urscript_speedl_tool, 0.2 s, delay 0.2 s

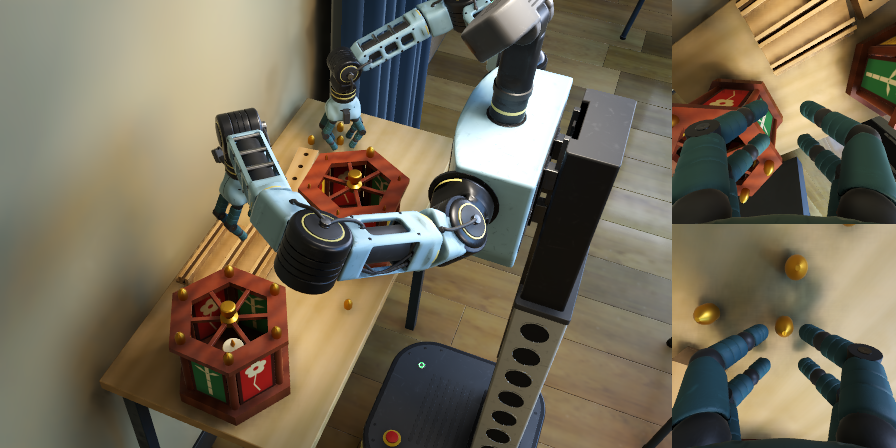R 44 1256 1471, 0 100 0, 98 0 19, 27, tips 19 -22 131, 19 21 131, -19 22 131, -19 -22 131. L -140 1039 977, 0 100 0, 78 0 62, 28, tips 18 22 131, 19 -22 131, -19 -22 131, -19 22 131. Base. Camera 1285, 2 73 68, 100 -2 0

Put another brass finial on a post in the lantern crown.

speedl(in_tool([0.001, -0.001, 0.003, 0.00, 0.00, 0.00]), a=5) # right
rq_move(228) # right
set_thumb([0.000, 0.015, -0.005]) # right
set_index([0.000, -0.014, 0.000]) # right
set_middle([0.000, -0.017, 0.000]) # right
set_ring([0.000, 0.013, -0.002]) # right
speedl(in_tool([0.000, 0.000, 0.000, 0.00, 0.00, 0.00]), a=5) # left
rq_move(192) # left
set_thumb([0.000, 0.000, 0.000]) # left
set_index([0.000, 0.000, 0.000]) # left
set_middle([0.000, 0.000, 0.000]) # left
set_ring([0.000, 0.000, 0.000]) # left
set_base([0.000, 0.000, 0.00])
